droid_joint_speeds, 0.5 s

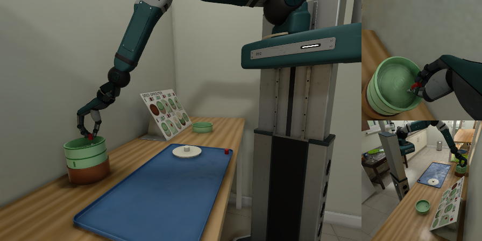R joints 45 67 81 -10 0, 548 -461 151, 5 -5 -100, 71 -70 7, 8, tips 15 36 123, 24 59 125, 6 58 125. Torso joints 876. Base. Camera 718 252 327, -64 -74 -22, -75 66 -5

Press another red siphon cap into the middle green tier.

[0.00, 0.03, -0.02, -0.02, 0.00, 1.00, 0.004, 0.030, -0.015, -0.003, -0.017, -0.006, -0.002, -0.014, -0.007, 0.000, 0.000, 0.000, 0.000]
